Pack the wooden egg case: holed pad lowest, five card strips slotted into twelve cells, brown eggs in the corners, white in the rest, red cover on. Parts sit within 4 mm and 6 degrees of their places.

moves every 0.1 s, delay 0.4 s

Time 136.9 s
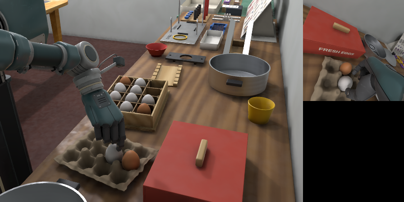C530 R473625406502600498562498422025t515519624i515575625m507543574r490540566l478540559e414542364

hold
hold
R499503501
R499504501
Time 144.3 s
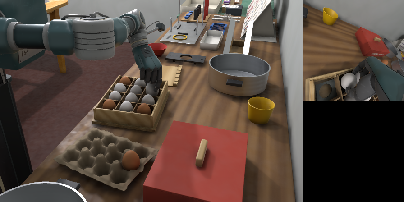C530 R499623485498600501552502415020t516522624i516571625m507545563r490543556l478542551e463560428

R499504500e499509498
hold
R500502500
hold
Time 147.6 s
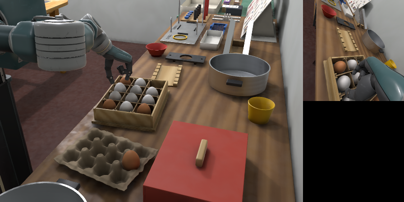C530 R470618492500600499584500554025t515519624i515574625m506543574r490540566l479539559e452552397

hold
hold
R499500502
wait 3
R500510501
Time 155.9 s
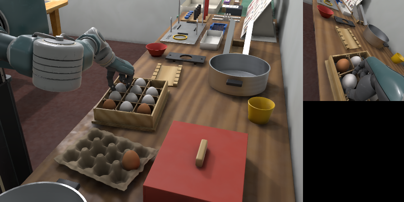C530 R471626492493599510588501547023t515520624i515573625m506545563r490543556l478542551e450561393

R499487501t501502500m500499506l500499503
R499492501m500500506r500498507l501498506
Rm500500506l500500503
Rt500501500m500500505r500500504l500500503
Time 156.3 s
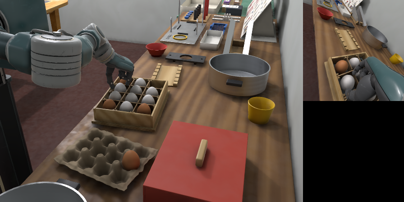C530 R471621492493599510588501547028t514516624i515574625m506545563r490543556l478542551e450557393

Rr500500502l500500502
R499501502499500500500m500500502r500500502
R499507503495498498500r500500502
R499513504490496496500l500500501
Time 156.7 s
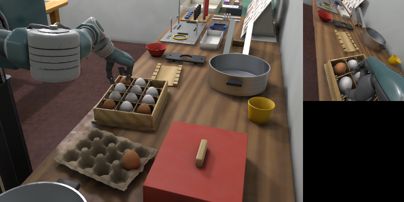C530 R471619492493599510588501547025t515519624i515574625m506544571r490540563l478540557e450555393

R500513504490497497500
R500511503493498498500
R499506501l501499501
R498502501499500499500
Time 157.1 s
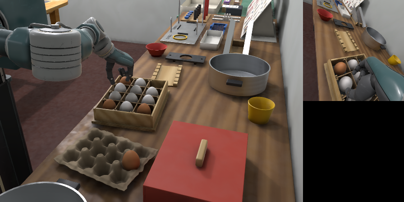C530 R471621492495600505587502549025t515519624i515575625m506544574r490541565l478540558e452555397

R499500501
hold
hold
R499502501
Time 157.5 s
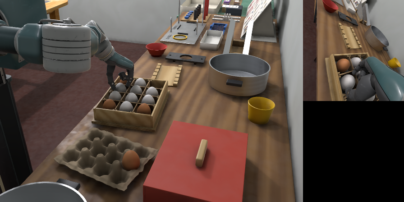C530 R471625493498600496586504551025t515519624i515575625m506544574r490541566l479539560e454555401

R498504501499499500500
R498505501
R499504501
hold
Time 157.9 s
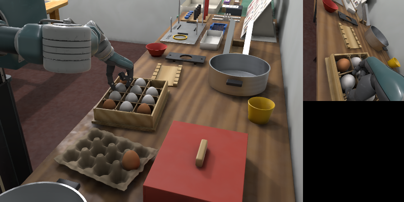C530 R471625493498600496586504551025t515519624i515575625m506544574r490541566l479539560e454555401

hold
Rt500498501
hold
Rt500497501
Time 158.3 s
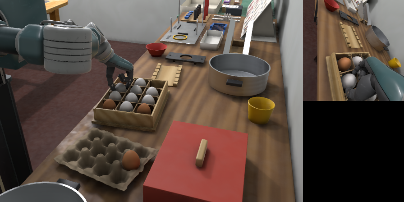C530 R471626493498600495585504552023t515521624i515574625m506544574r490541566l479539560e454556401

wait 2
Rt499496500
Rt500499500i500497500
R499501501500501500500t499500500i500495500
R499502501
Rt500506499i500495499l500500499
Rt501515497i501487497m500500497r500500497l500500498
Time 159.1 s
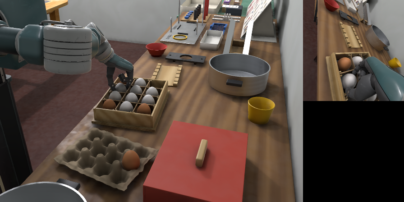C530 R471626493498600495586504552023t515521625i515574625m506544574r490541566l479539560e454556401

R499501501500499499500t502523494i503480494l501500497
Rt502523494i503479494m500500497r500500497
Rt502524494i503478494m500500497r500500497l501501497
Rt502523494m500500497r500500497
Rm500500497r500500497l500500498
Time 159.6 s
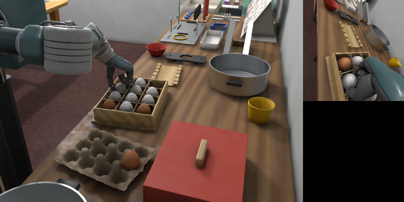C530 R471626493498600495586504551020t515522624i515571625m506544572r490541564l479539558e455556401

Ri503479494m500500497r500500497l500500498
Rt502521494i503480494m500500497l500500498
R500500501i503481495m500500497r500501497l500501498
R499499501t501520495m500500497l500501498
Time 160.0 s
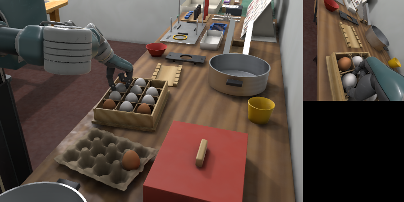C530 R471626493499600495586504551019t515523624i515570625m506544568r490540561l479540555e454556401

R500498500503499501500m500501498
R500498498507499503500t501513497i502487497m500501498r499501499l500501499
R500498497509499503500t501508499i501492499
R501499498508499502500r499501499l500501499
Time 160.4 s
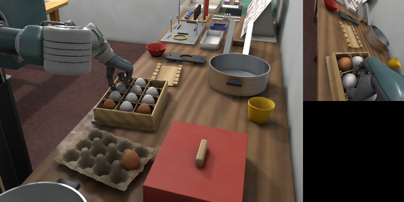C530 R471626493498600495586504552019t515523624i515571625m506544565r491541558l479540553e454556401

R501501500505499501500r500501499
R500502501i501492498
R499503501t501507498m500500501r500501500
R499503501t501507499i501493499r500500501l500500501
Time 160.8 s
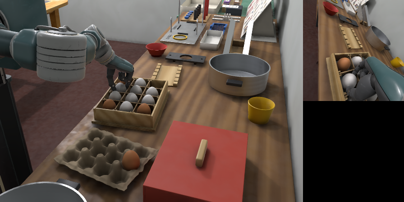C530 R471626492495600505585501553020t515523624i515571626m506545562r490542556l478541551e450559394

Rm500500502
Rt501512498i501490498m500500501
Rt501515497i501486497
R500501501t501517496i502484496m500500499r500501499
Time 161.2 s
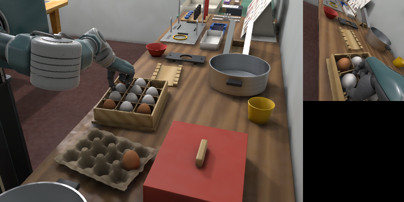C530 R471626492494599508584500554021t515522624i515571625m506545563r490543556l478542551e450560393

Rt501519496i502483496
Rt502520495i503482495l500500499
hold
Rt501519495i502483495
Rt501514497i501488497
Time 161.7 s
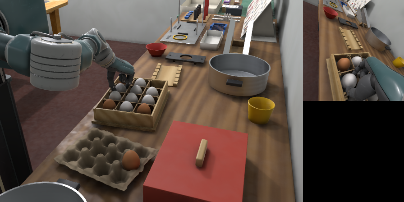C530 R471626492494599508584500554020t515523624i515570625m506545563r490543556l478542552e450560393

R499501501t500505499i500496499
R499501501500501500500t500499500i500501500
Rt500499500i501501500
R500500501499500500500t500498500i501501500
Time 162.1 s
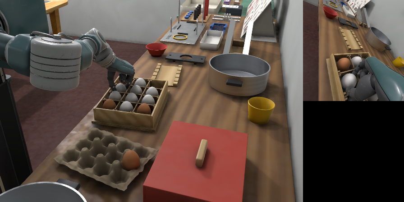C530 R471626492494599508584500554020t515523624i515570625m506545563r490543556l478542551e450560393

Rt500497500i500502500
Ri500502500
R499498501t499497500
R499497501t499496500
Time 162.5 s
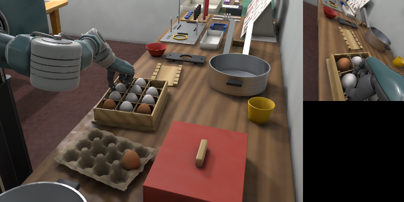C530 R471626492494600508585501553022t516521624i516573625m506545563r490543556l478542551e450560393

R499494501
R499492501t499495500
R499488501
R499486501t500501500m500499504r500498504l501498502
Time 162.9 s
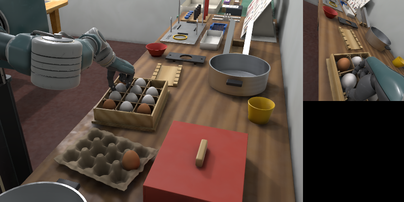C530 R471626492494600508585501553023t516521624i516574625m506545563r490543556l478542551e450559393

R499486501m500499507r500499503l501498505
R499489502m500498507r500498507l501499504
Rm500500506r500500504l500499503
R500498501m500500504r500500504l500500503
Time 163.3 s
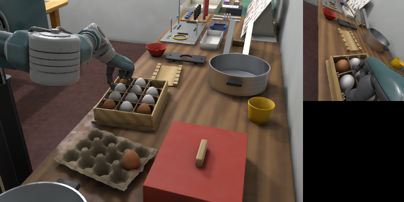C530 R471621492494600508585501553028t515517624i516574625m506544564r490543557l478541551e450556393

Rm500501503r500500502l500500503
Rr500500502
R499500500l500500502
R500496492500504500500r500499501
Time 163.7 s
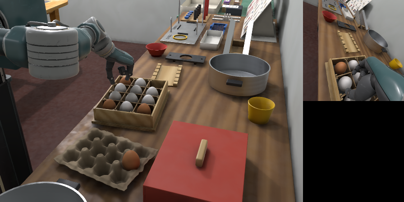C530 R471618492494600508585501553025t515519624i516574625m506543572r490541563l478539556e449554393

R502493482499510501500r500499501l501500501e491491489
R504494468498516501500
R506496456497521501500r500500501
R507498450497524501500
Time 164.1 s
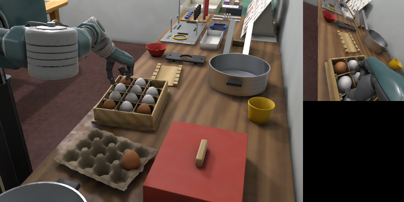C530 R471618490494600508586501551026t515519624i516574625m506544574r490541565l478540559e448553391

R507500449497524500500
R508500449497524500500l500499500
R508500449497524501500
R507500449497524501500
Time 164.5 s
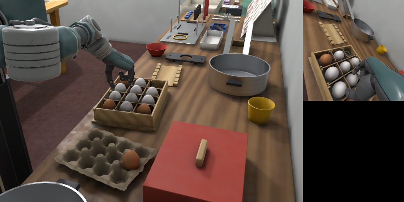C530 R474616472495600507597503524026t515519624i516574625m506544574r490541566l479540559e440550381

R507500449497525500500e476497483
R507499449497525500500e477497485
R508499449497524500500e477499485
R508500449497524500500
